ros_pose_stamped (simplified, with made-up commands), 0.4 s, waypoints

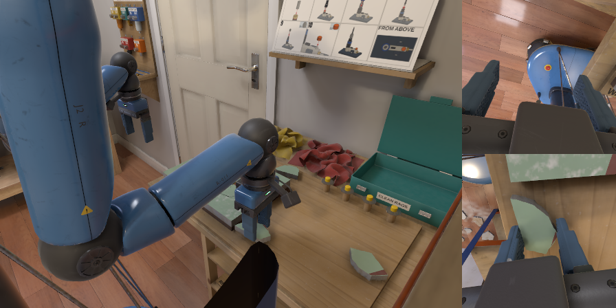R 331 -260 853, 0 0 -100, 100 -2 0, 42. L 400 260 911, 0 0 -100, 0 -100 0, 94. Base. Camera -60 -523 1318, 66 56 -50, 63 -78 -4
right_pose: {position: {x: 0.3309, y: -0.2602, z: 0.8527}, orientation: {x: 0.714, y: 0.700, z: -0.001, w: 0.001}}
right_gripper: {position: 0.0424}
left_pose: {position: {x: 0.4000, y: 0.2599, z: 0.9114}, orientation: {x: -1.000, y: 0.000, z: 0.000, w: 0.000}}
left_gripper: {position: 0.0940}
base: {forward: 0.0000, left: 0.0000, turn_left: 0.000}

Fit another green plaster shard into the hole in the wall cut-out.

right_pose: {position: {x: 0.3433, y: -0.2418, z: 0.8898}, orientation: {x: 0.787, y: 0.617, z: -0.001, w: -0.001}}
right_gripper: {position: 0.0324}
left_pose: {position: {x: 0.4002, y: 0.2591, z: 0.9115}, orientation: {x: -1.000, y: 0.000, z: 0.000, w: 0.000}}
